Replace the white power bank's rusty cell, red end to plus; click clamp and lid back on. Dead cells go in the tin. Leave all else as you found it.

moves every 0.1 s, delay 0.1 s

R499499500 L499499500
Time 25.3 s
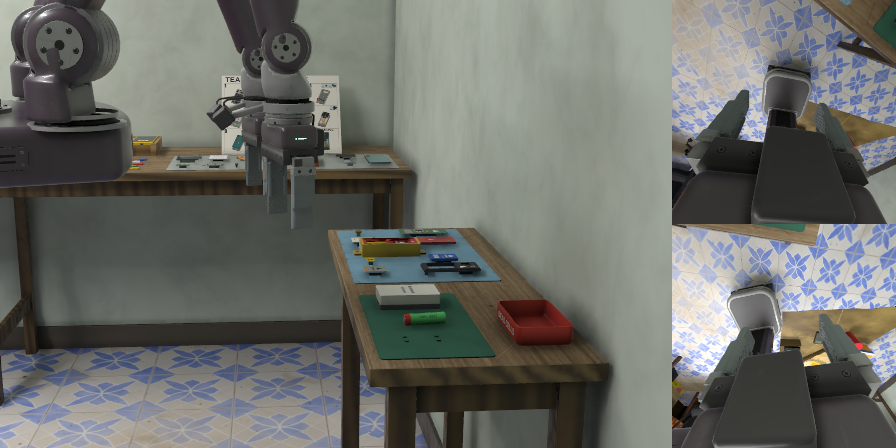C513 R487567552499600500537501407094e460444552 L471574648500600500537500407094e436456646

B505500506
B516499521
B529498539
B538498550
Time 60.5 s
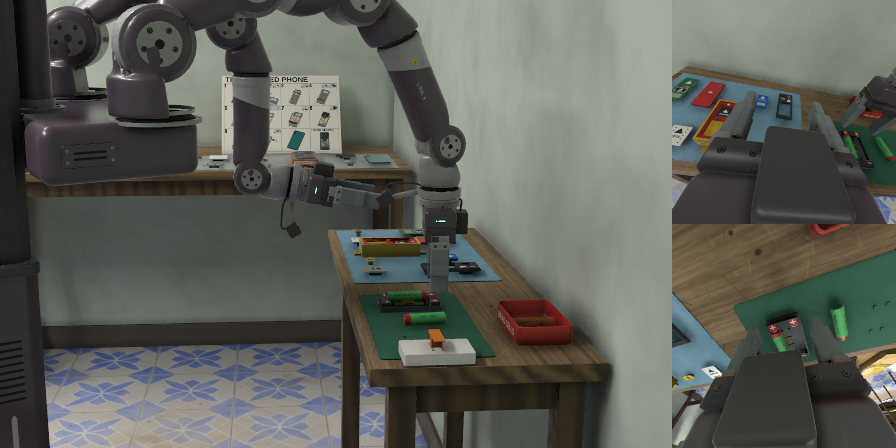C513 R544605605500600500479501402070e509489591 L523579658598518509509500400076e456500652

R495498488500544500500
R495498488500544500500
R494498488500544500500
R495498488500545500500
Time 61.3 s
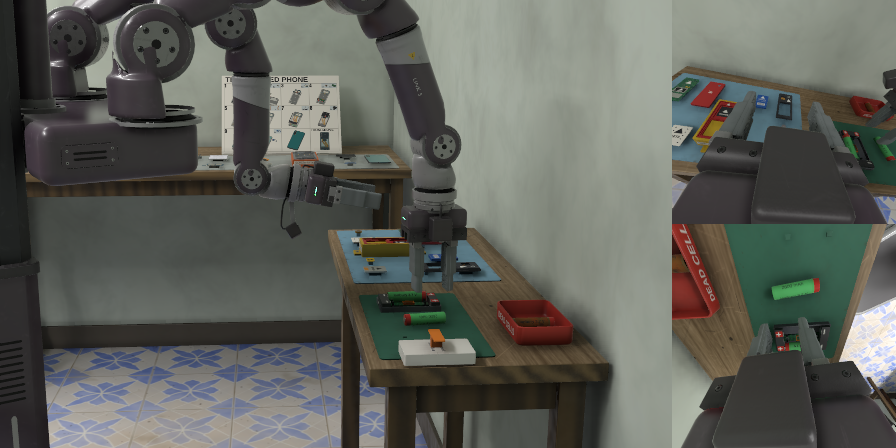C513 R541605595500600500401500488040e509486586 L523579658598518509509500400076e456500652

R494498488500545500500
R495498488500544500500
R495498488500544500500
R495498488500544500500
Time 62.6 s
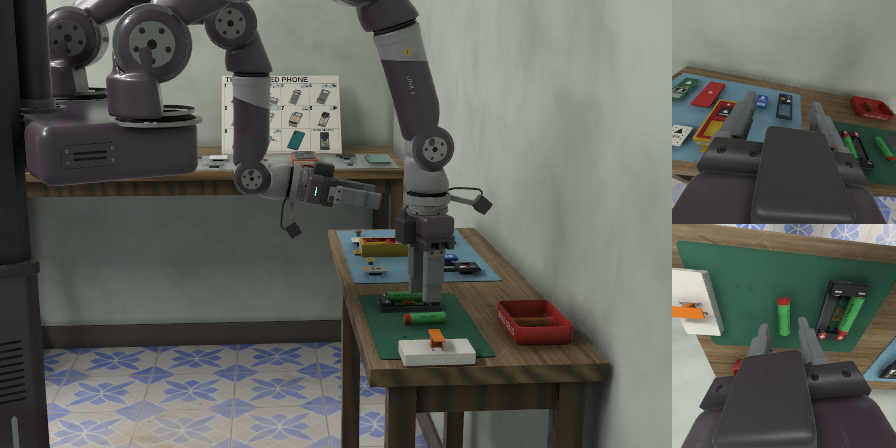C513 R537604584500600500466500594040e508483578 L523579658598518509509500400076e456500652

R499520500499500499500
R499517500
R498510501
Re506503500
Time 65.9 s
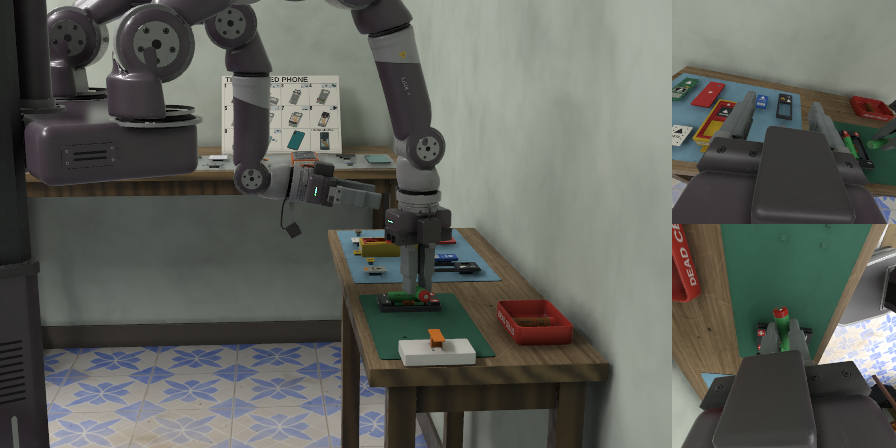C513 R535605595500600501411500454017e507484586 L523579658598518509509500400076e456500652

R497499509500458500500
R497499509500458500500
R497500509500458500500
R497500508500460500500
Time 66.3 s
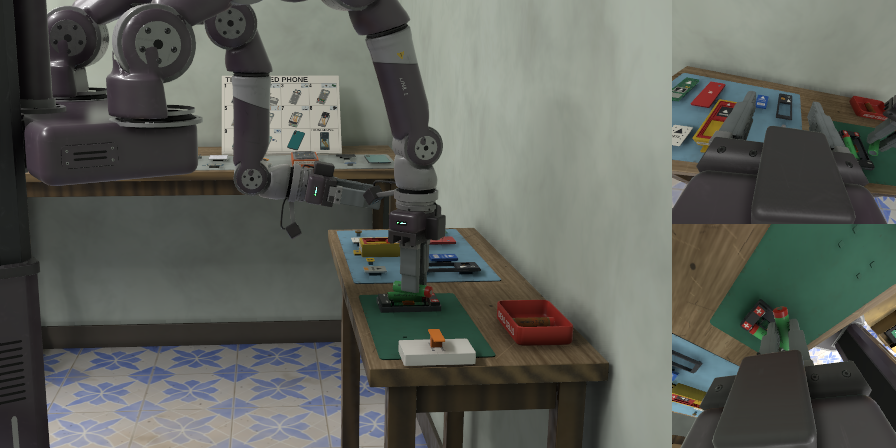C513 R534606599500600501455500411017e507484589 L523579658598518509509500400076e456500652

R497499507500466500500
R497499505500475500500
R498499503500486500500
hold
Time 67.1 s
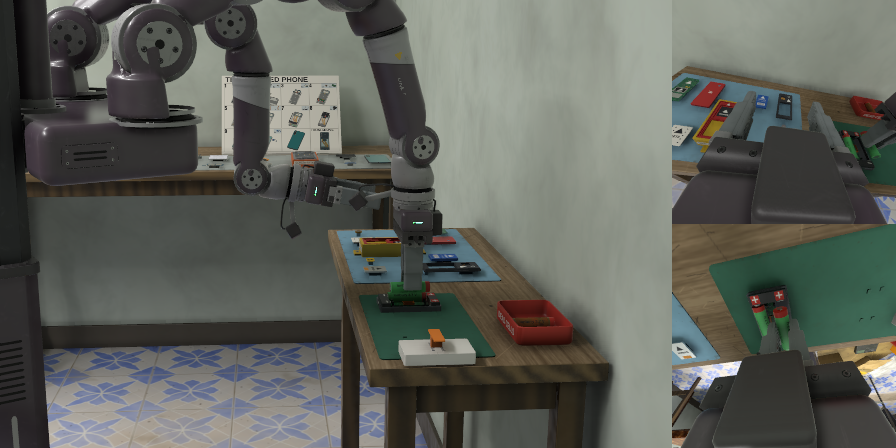C513 R533606602500600501508501400017e506484591 L523579658598518509509500400076e456500652

R500504500500500491500
R500506501501500491500
R499506501501500494500
R496505501500500497500
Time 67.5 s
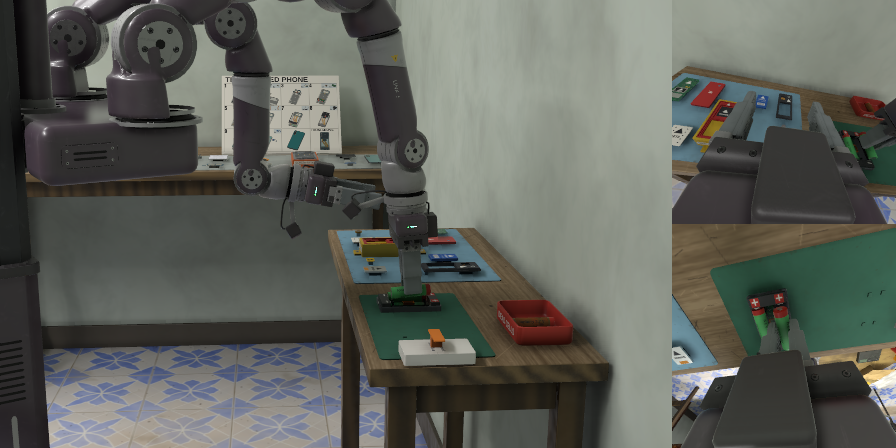C513 R533608602510599501508500400017e504486592 L523579658598518509509500400076e456500652

R495502501
R497502500500500503500
R499504499499500507500
R499507499499500508500
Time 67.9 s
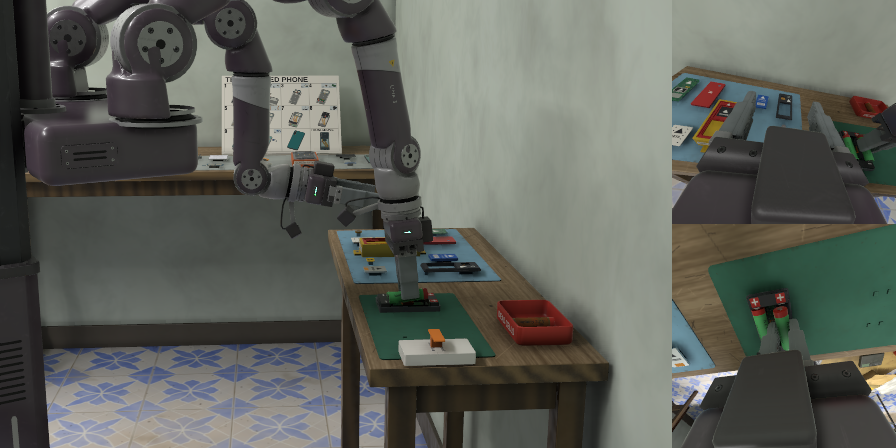C513 R532610602510599501508500400017e505487592 L523579658598518509509500400076e456500652

R499508500500500506500
R499509501500500503500
R499512501
R499509501500500501500
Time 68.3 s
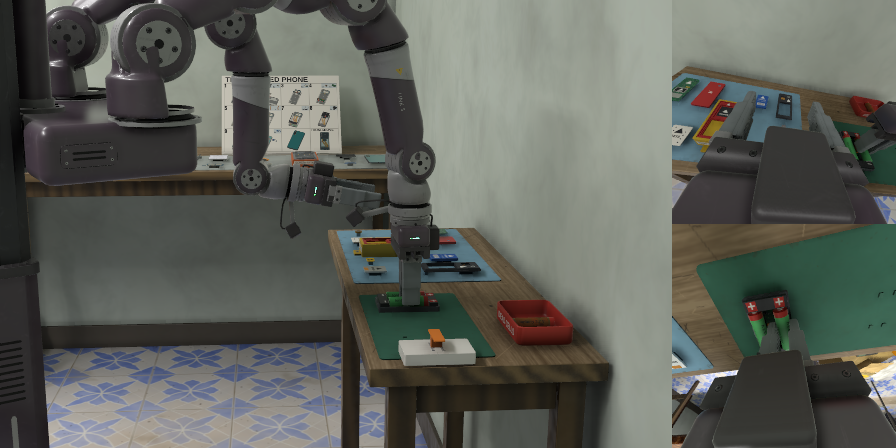C513 R533613602501600500508500400017e508490592 L522579658598518509509500400076e456500652

R499507501
R499502501
R499496501
R499495501
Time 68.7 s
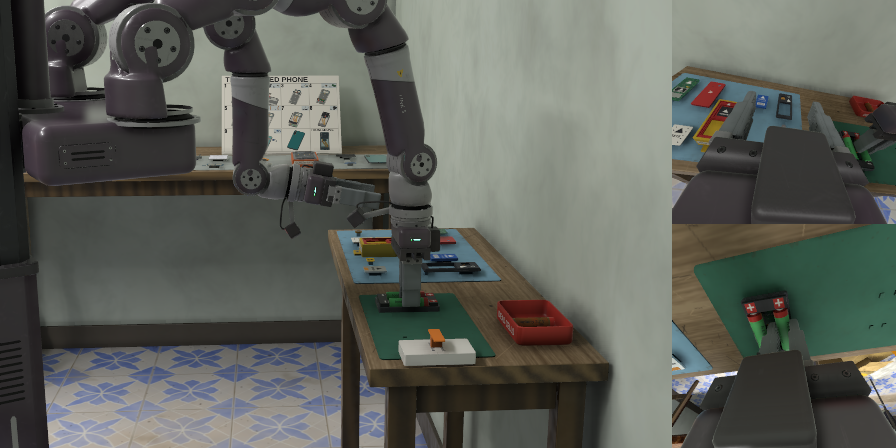C513 R533613602500600500508500400017e508490592 L523579658598518509509500400076e456501652

R499495500
hold
hold
hold
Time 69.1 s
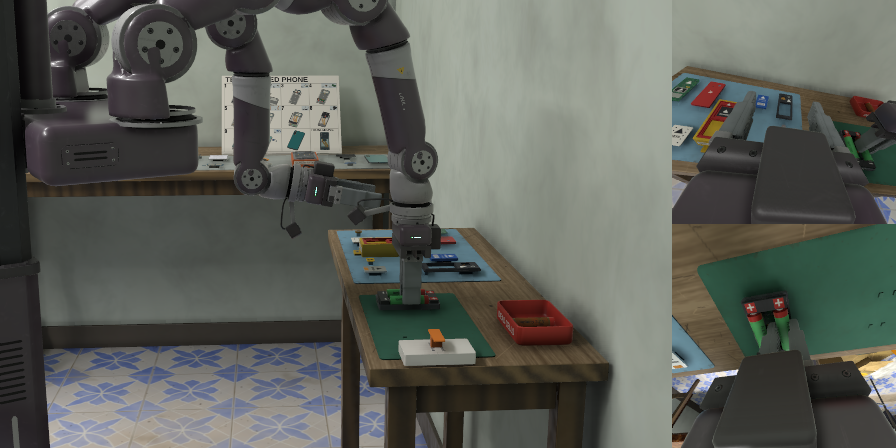C513 R533612602500600500508500400017e508489592 L523579658598518509509500400076e456500652

hold
R499501501
R499502501
R499501500
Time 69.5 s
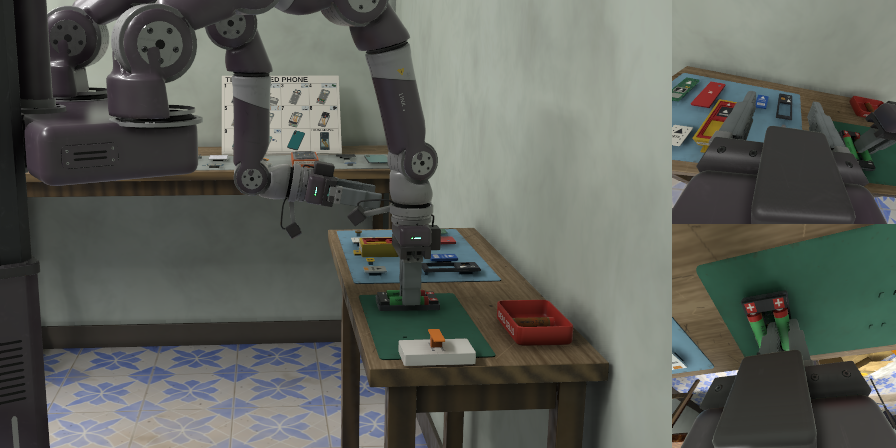C513 R533612602500600500508500400017e508490592 L523579658598518509509500400076e456500652

R499499500500500500510
R499499500500500500508
hold
hold
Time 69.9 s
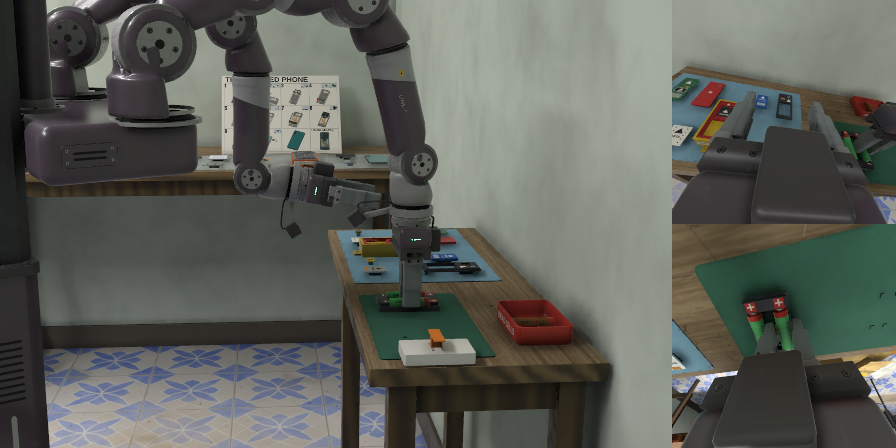C513 R533613602500600500508500400025e508490592 L523579658598518509509500400076e456500652

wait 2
R499483500
R499468497500500500535
R500471479
R502483460
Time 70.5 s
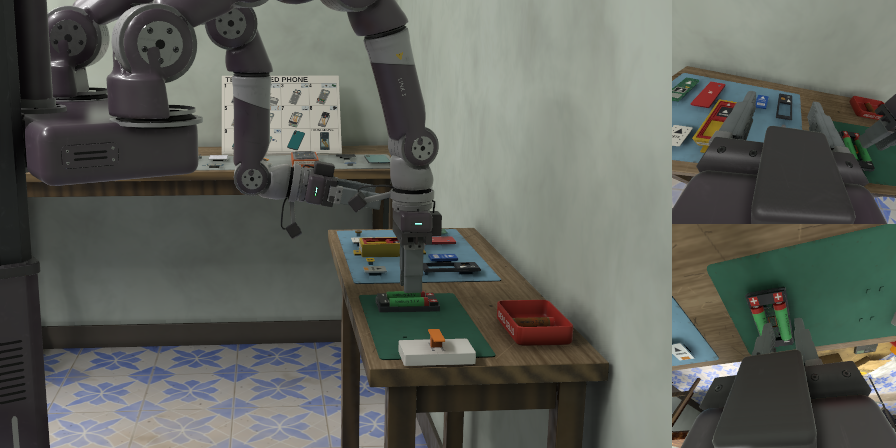C513 R533604599500600500508500400060e507482589 L523579658598518509509500400076e456500652

R504491449
R505496446
R505497445
R504497445
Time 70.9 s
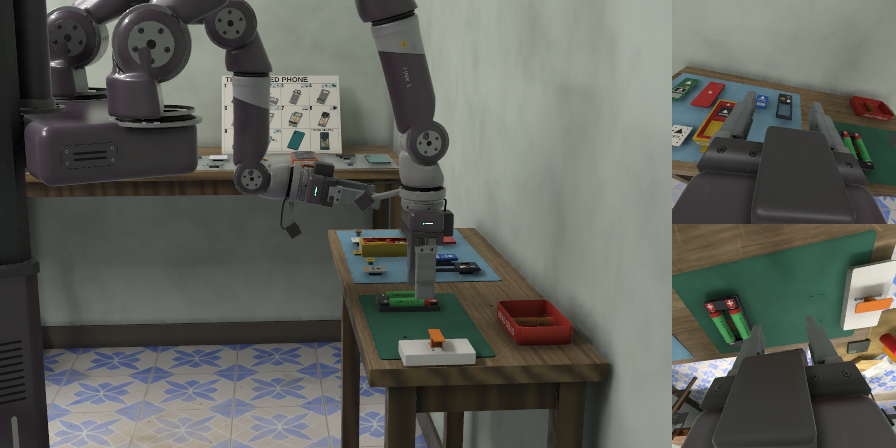C513 R536601576500600501508501400060e509479573 L523579658598518509509500400076e456500652

R503497445
R503497446
R503498455499501500500
R503498466
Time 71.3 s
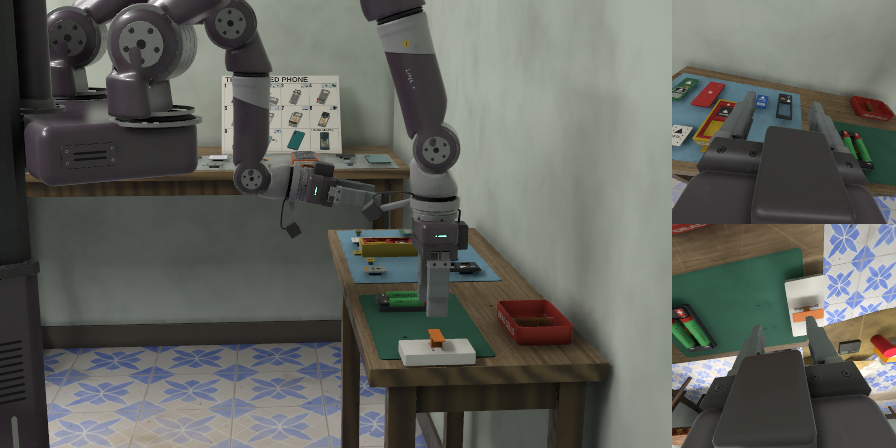C513 R538600556500600501508501400060e509479560 L523579658598518509509500400076e456500652

R501498481
hold
hold
hold
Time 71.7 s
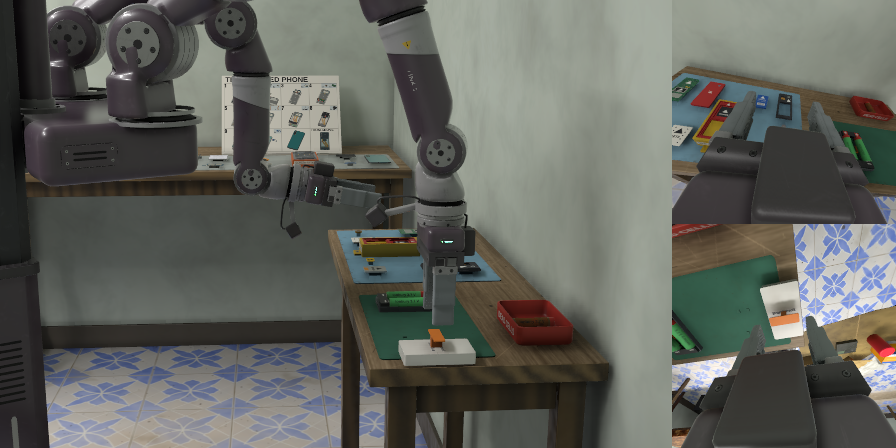C513 R539600550500600500508500400060e508479554 L523579658598518509509500400076e456501652

R499507500
R499515500
R498517500
R499514500
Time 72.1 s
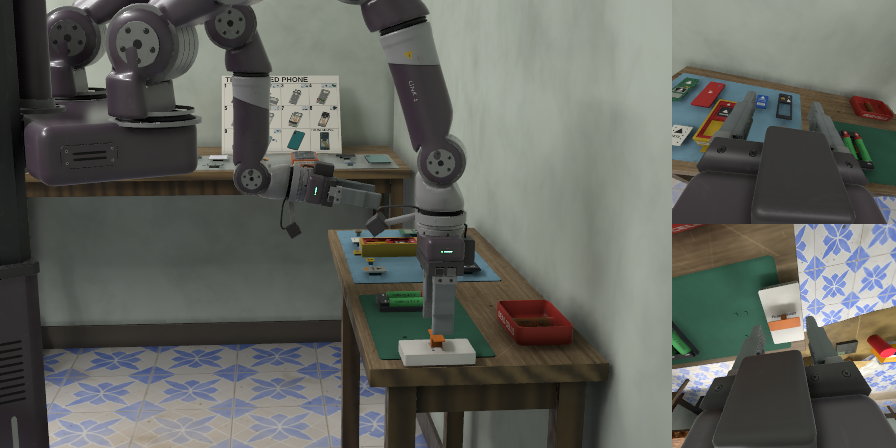C513 R539605550500600500507500400060e509482554 L523579658598518509509500400076e456500652

R499508500
hold
hold
R498498501500500500460
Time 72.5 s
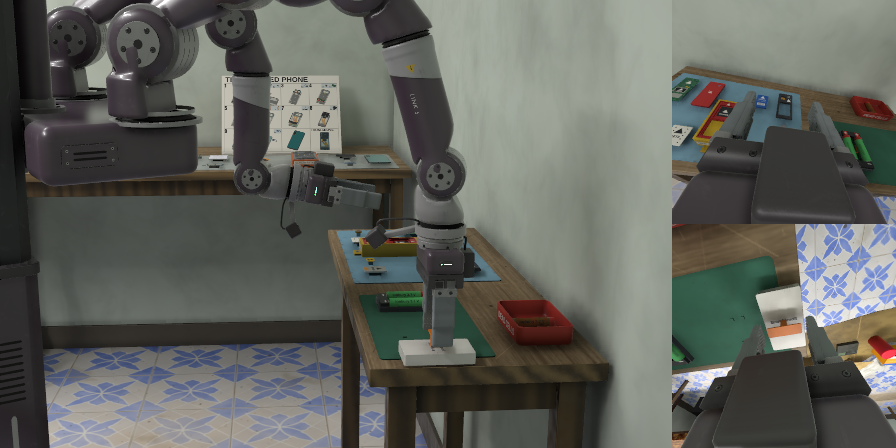C513 R538608550500600500507500400060e510486554 L523579658598518509509500400076e456500652

R499499501500500500460
R499499500500500500460
R499499500500500500490
R499499500500500500490
R499499500499500500490
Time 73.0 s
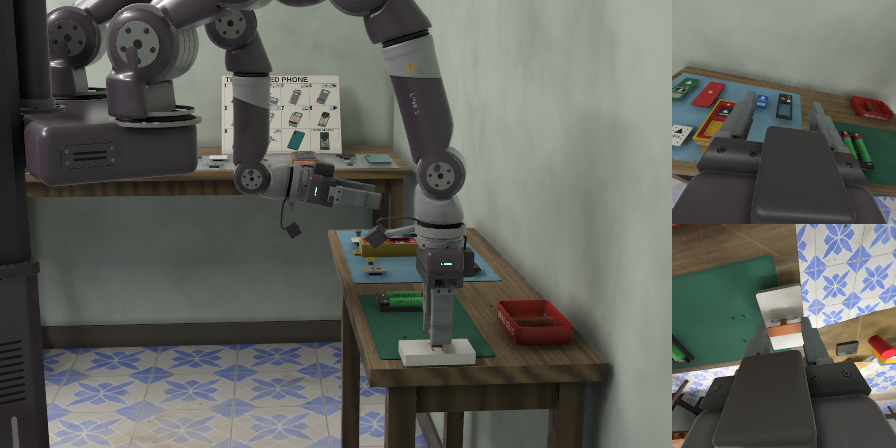C513 R538608550499600500507500400047e510486554 L523579658598518509509500400076e456501652

hold
hold
hold
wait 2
R498490510
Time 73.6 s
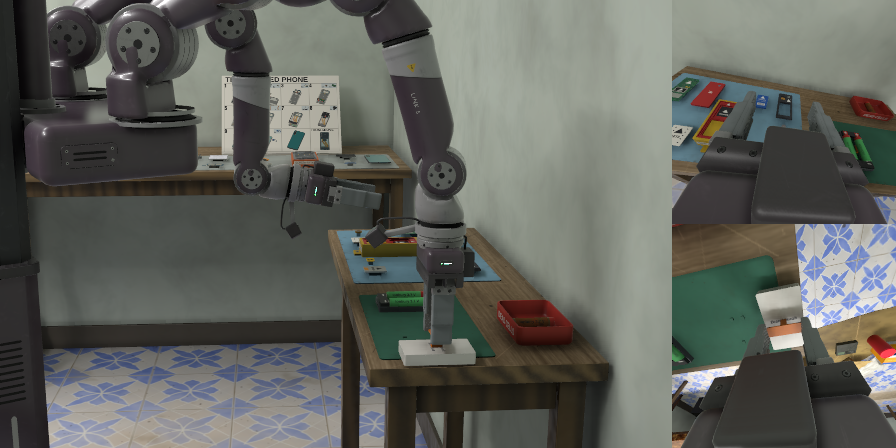C513 R538608550499600499507500400047e510486554 L523579658598518509509500400076e456501652

R497482522
R495486537
R493495549501500500500
R493498555
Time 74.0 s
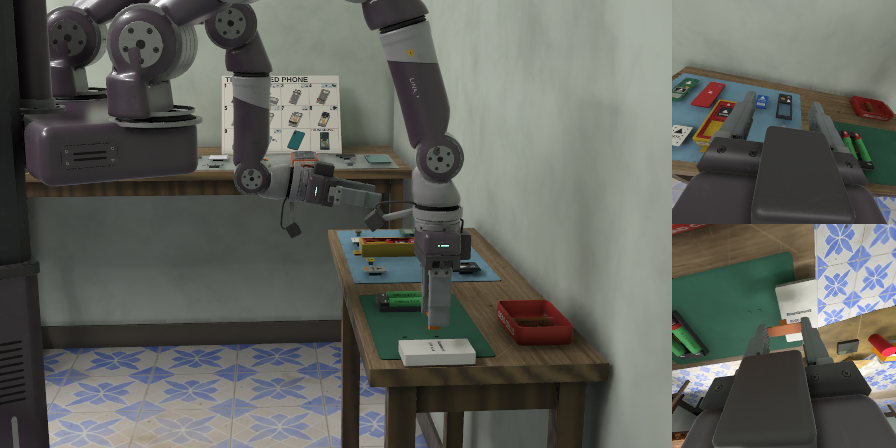C513 R538603558500600499507499400047e510481561 L523579658598518509509500400076e456501652

R493499556
R492499556
R492499556
R493499556501501500500
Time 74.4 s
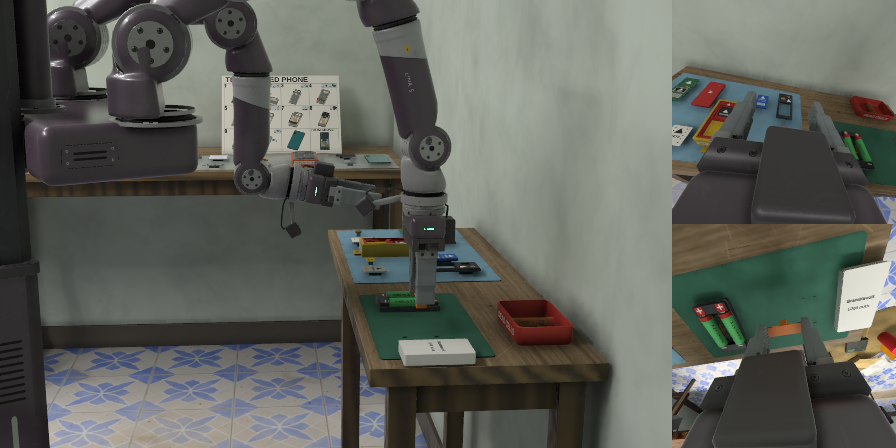C513 R535603582500600499507499400047e509481577 L523579658598518509509500400076e456500652

R493500554
R494505541
R496510526
R498507513
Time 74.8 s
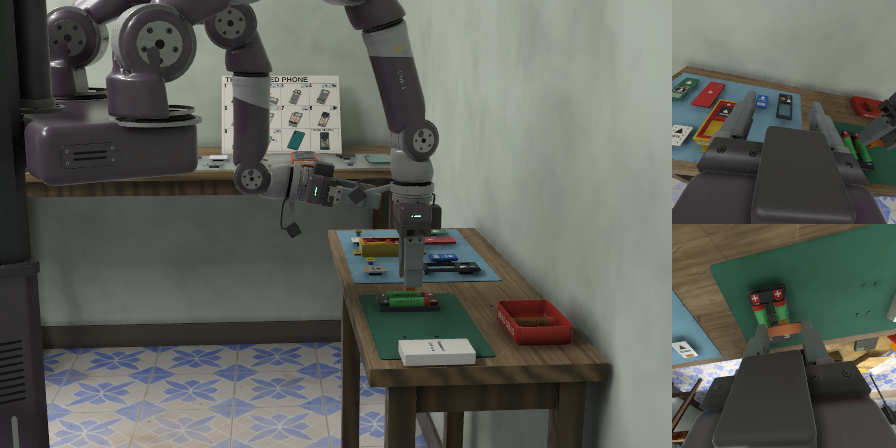C513 R532605605500600499507499400047e506484594 L523579658598518509509500400076e456500652

R499502504
hold
hold
R498505499
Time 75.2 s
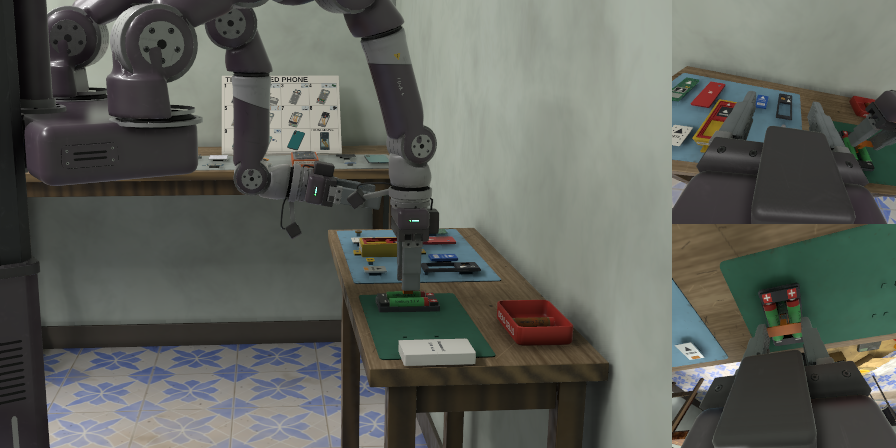C513 R532606607499600500506500400047e506485594 L523579658598518509509500400076e456500652

R498511499
R499512500500500499500
R499510500
R499509500
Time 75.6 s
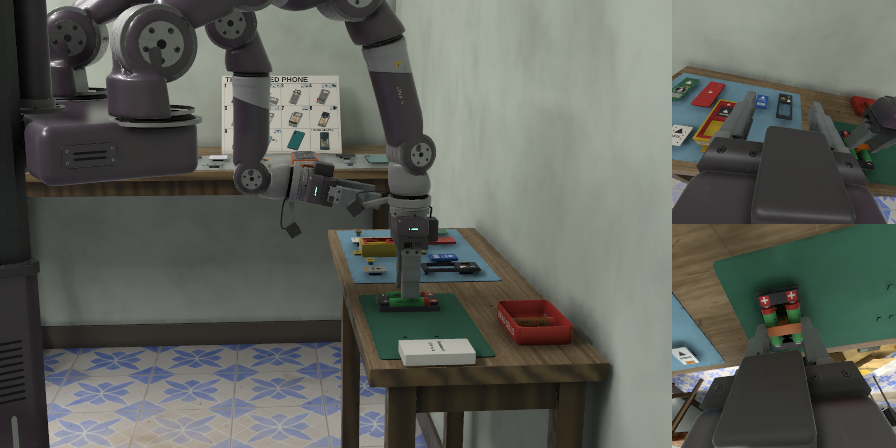C513 R532610606500600500506500400047e506488595 L523579658598518509509500400076e456500652

R499511500
R499512500
R499510500
R499504500
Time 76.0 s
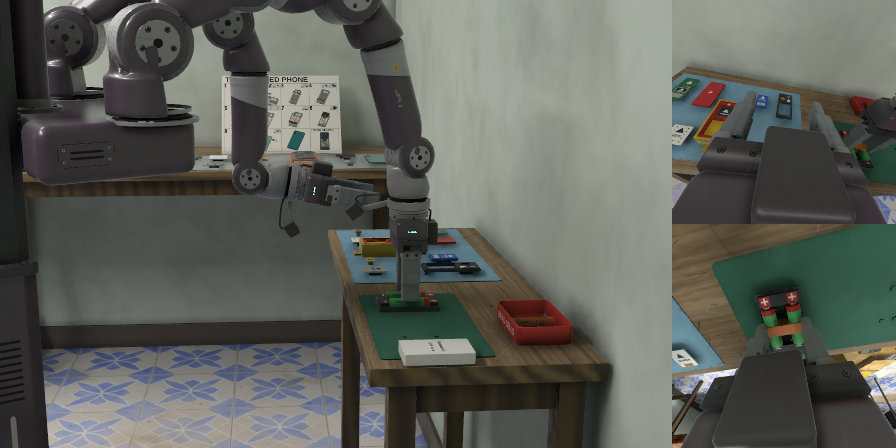C513 R532611606501600500506500400047e507490595 L522578658598518509509500400076e456501652

R498497500
R498496500
R498496500
hold
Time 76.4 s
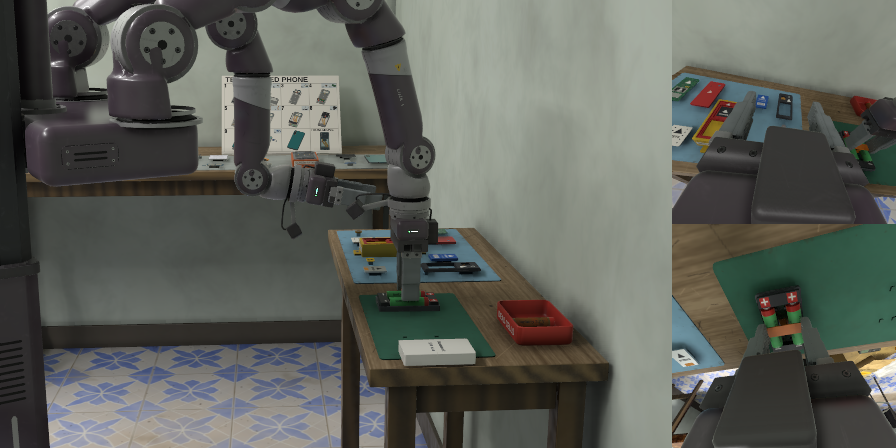C513 R532611606500600500506500400047e506488595 L523579658598518509509500400076e456501652

hold
hold
hold
R500500500
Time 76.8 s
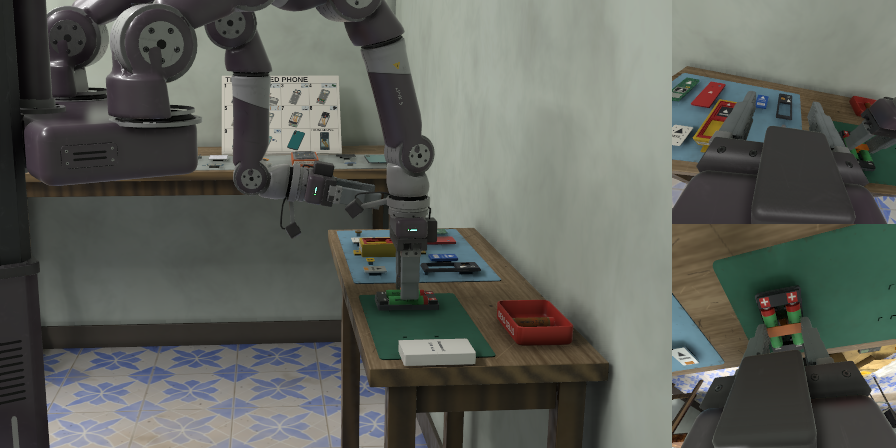C513 R532610606500600500506500400047e506488595 L523579658598518509509500400076e456500652

R499502500
hold
R499499500500500500525
hold
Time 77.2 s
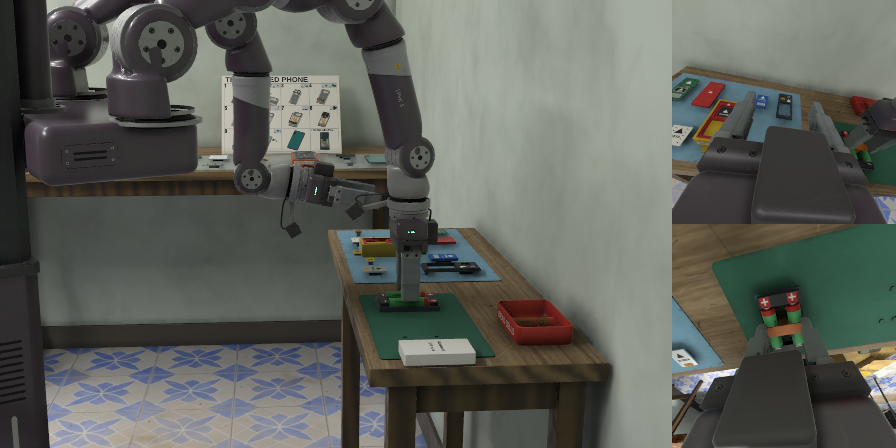C513 R532611606501600500506500400047e506489595 L523579658598518509509500400076e456500652

hold
hold
hold
hold
R499489493
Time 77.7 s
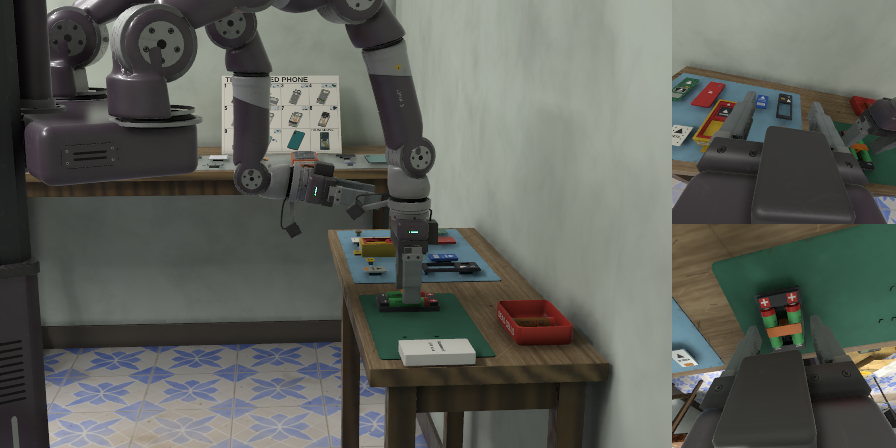C513 R532611606500600500506500400072e506489595 L523579658598518509509500400076e456500652

R500480483
R503484467
R504494453
R505499446
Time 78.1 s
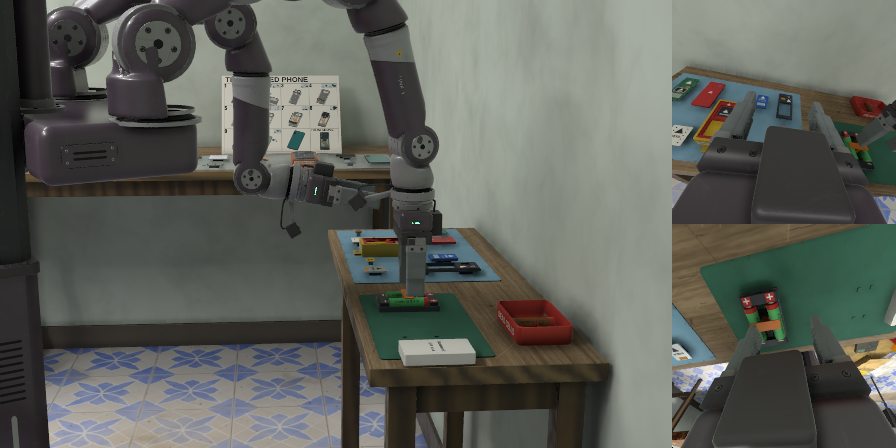C513 R533605593500600500507500400072e508483585 L523579658598518509509500400076e456500652

R505499446
R505499446499499500500
R505500445
R505500445
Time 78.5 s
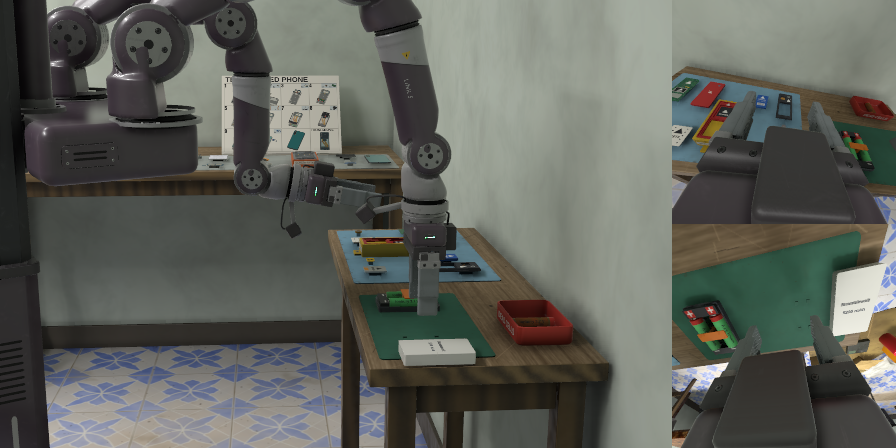C513 R536605573500600501507501400072e509482572 L523579658598518509509500400076e456500652

R505499448
R504499456
R502499467
R501499482
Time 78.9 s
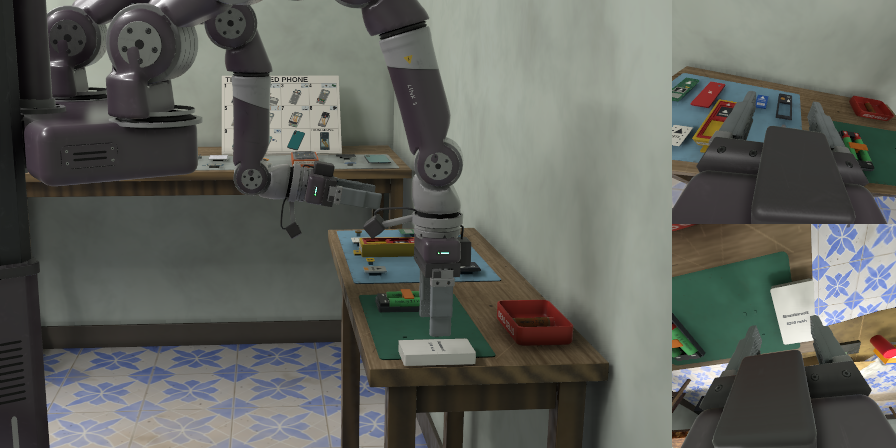C513 R538605552500600501507501400072e510483557 L523579658598518509509500400076e456500652

R500499494
hold
hold
R499508500
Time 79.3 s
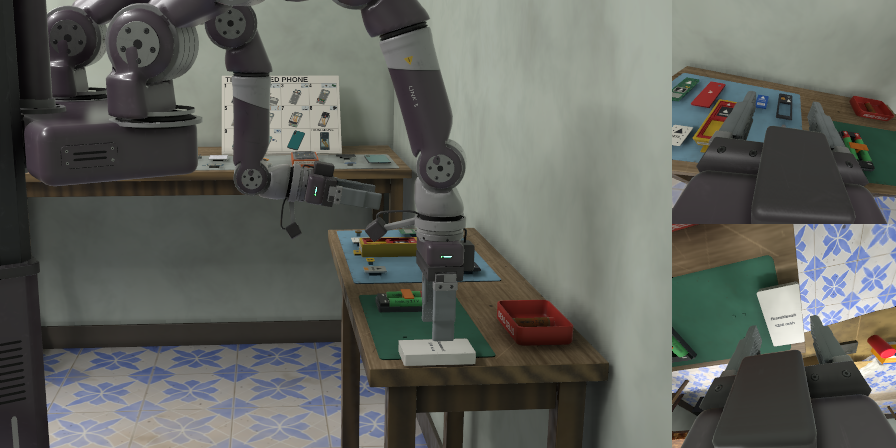C513 R538605549500600500507500400072e509484554 L523579658598518509509500400076e456501652

R499516500
R500519501500499499500
R500517501
R498510501
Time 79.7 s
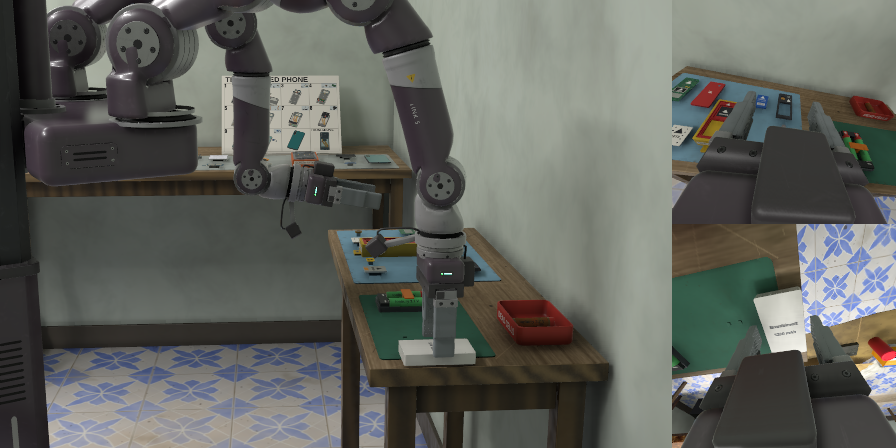C513 R539613550500600500508500400072e511491553 L523579658598518509509500400076e456500652

hold
R499499500
R499499500500500500460
R499499500500500500460
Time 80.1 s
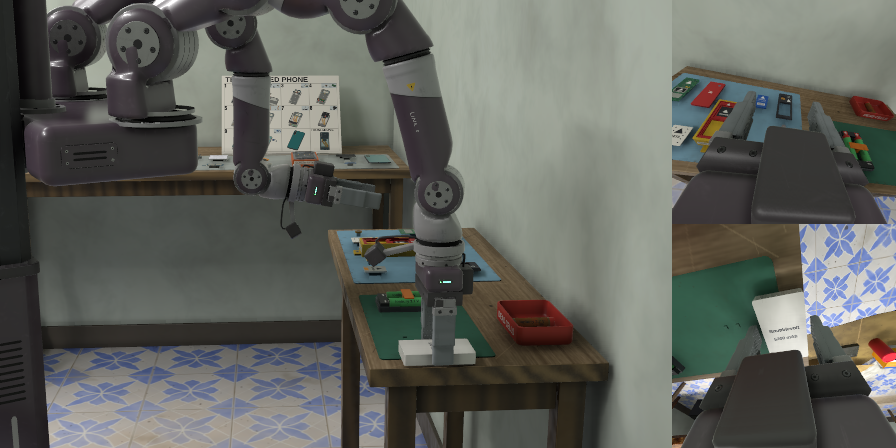C513 R539614550501600500508500400072e511492553 L523579658598518509509500400076e456500652

R499499500500500500460
R499498500500500500490
R499498500500500500490
R499499500500500500490
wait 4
R499485501
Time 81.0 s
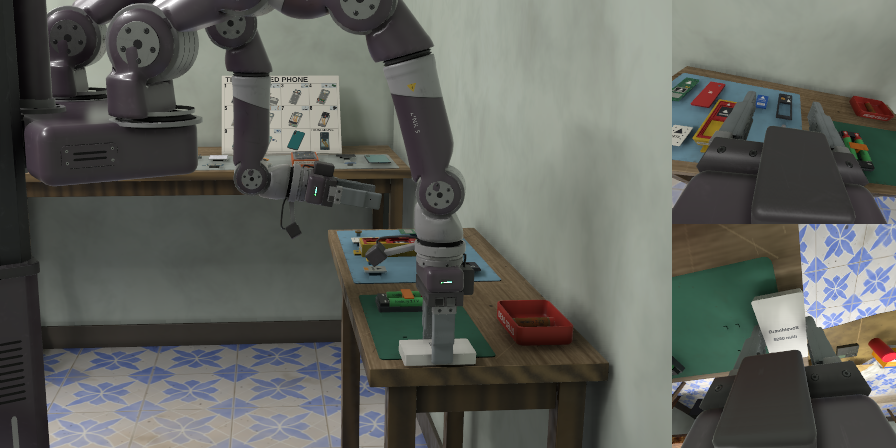C513 R539614549500600500508500400057e511492553 L523579658598518509509500400076e456500652

R499472504
R498475519
R498485536
R499494545500501500500
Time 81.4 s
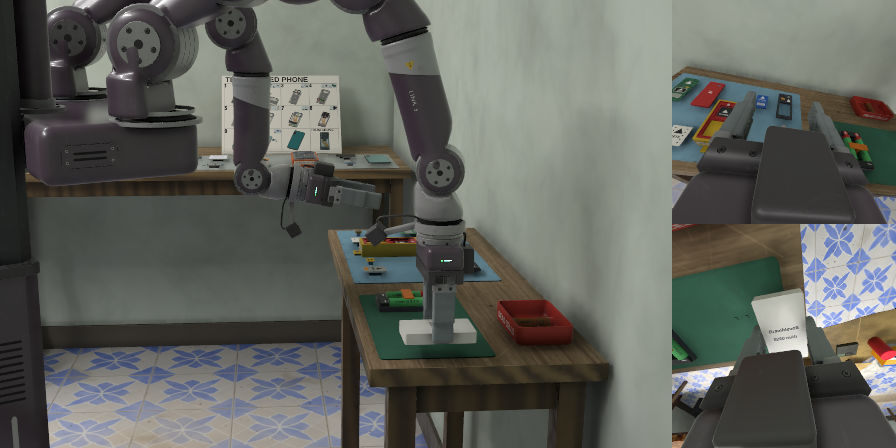C513 R538606553500600500508500400057e510485556 L523579658598518509509500400076e456501652

R498499549
R498500549
R498500549
R498500549
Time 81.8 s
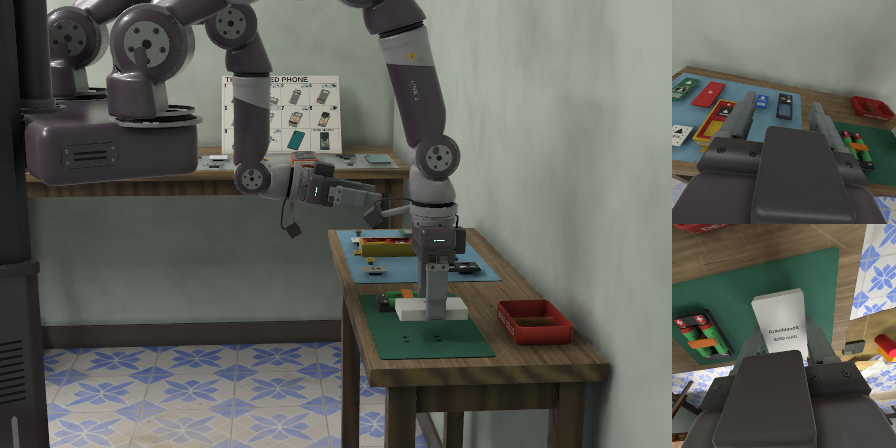C513 R538605573500600499507499400057e510483571 L523579658598518509509500400076e456501652

R498500549
R498500550
R498500548
R499500539501501500500
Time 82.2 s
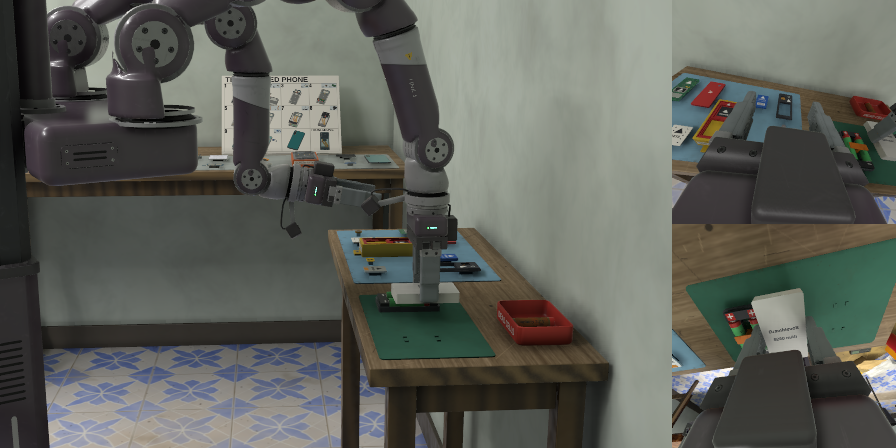C513 R538606596500600499507499400057e508485589 L523579658598518509509500400076e456500652

R498500529
R499499516
hold
hold
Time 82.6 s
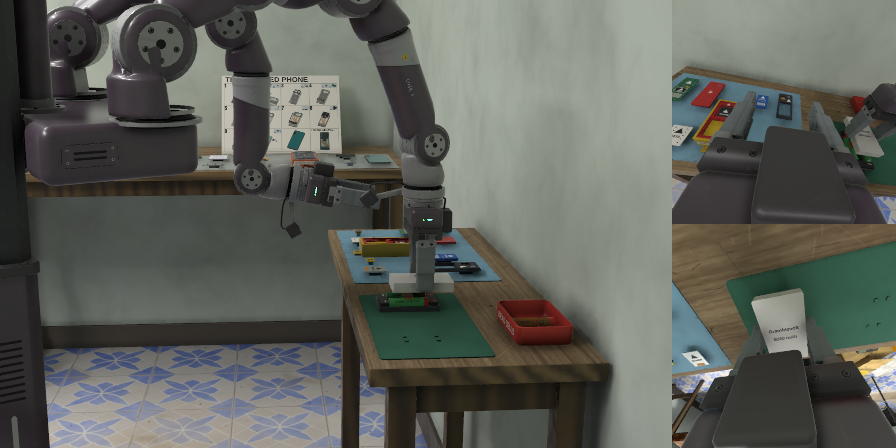C513 R538606607500600500506500400057e507487593 L523579658598518509509500400076e456500652

hold
R494500499502500501500
R489502499504500503500
R488503498505499504500
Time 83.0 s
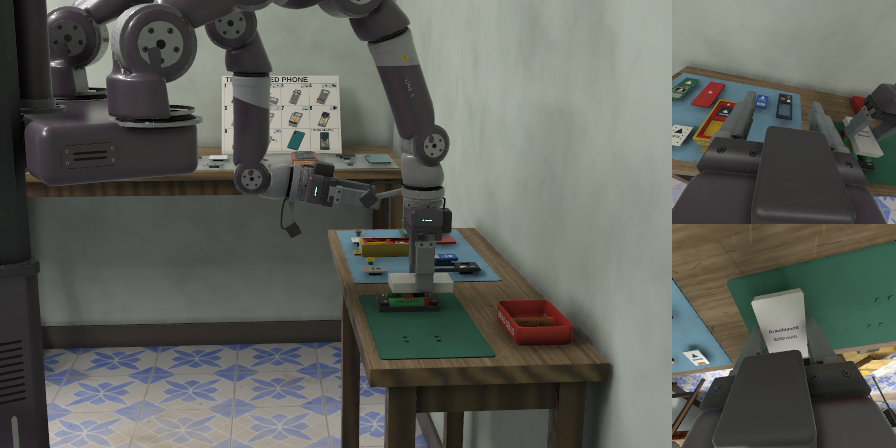C513 R537606606499600501506501400057e507487593 L523579658598518509509500400076e456500652

R489504498505499503500
R492506499504500502500
R496508500
R497505500
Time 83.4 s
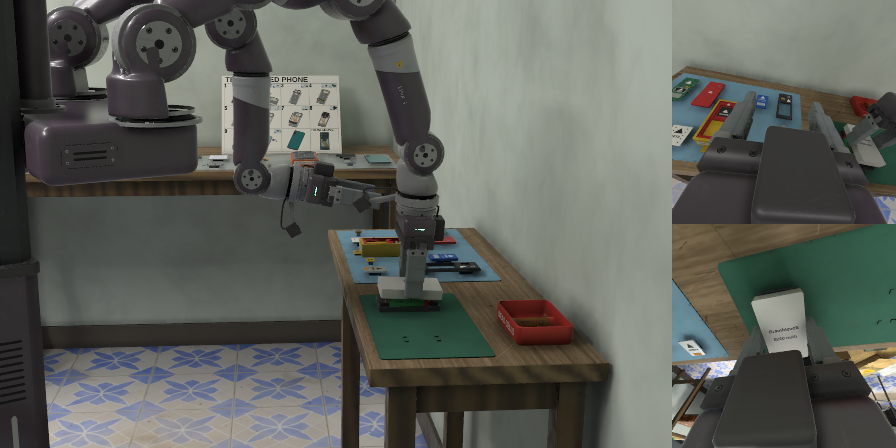C513 R533608606495600508507508401057e508488590 L523579658598518509509500400076e456500652

R496502500
R497500500500500497500
R497501501500500495500
R498500502500500496500
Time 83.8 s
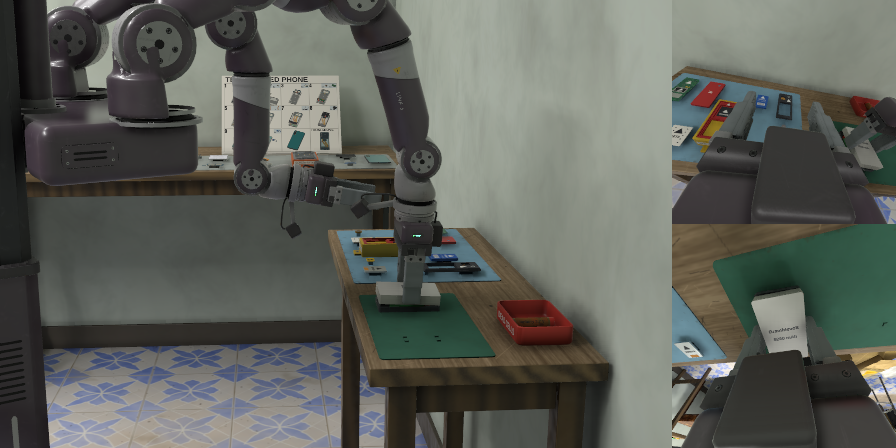C513 R532610606497600508507508401057e507489591 L523579658598518509509500400076e456500652

R498499503
R499500502497500500500
R499501502495500500500
R499501502494500499500
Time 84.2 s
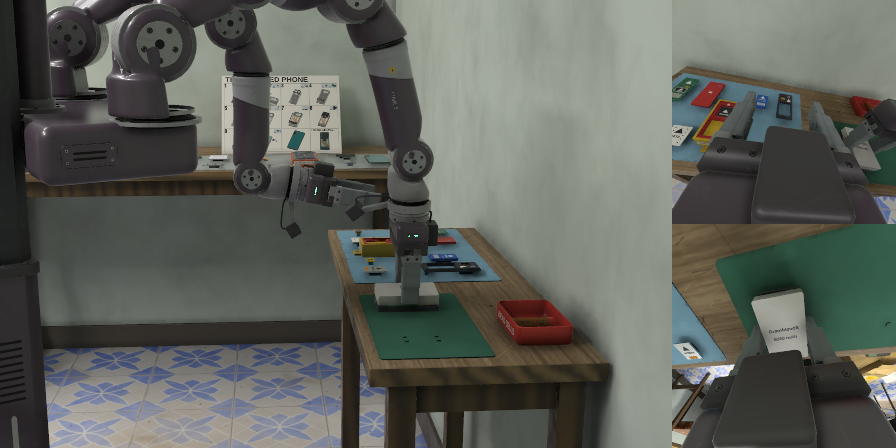C513 R532611606499600507507507400057e507489592 L523579658598518509509500400076e456500652

R499500501495500499500
R499503500
R499506500
R499508500
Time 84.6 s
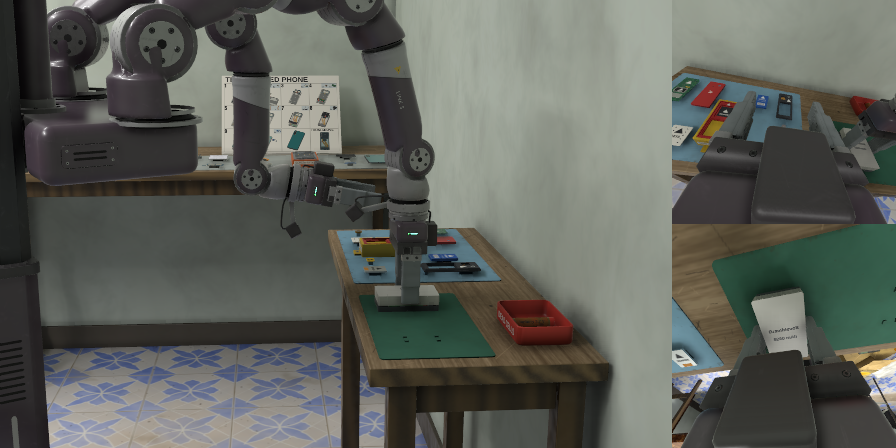C513 R532612607500600500507500400057e507490595 L523579658598518509509500400076e456500652

R499511499500500500500
R499512499
R499510500
R499503500
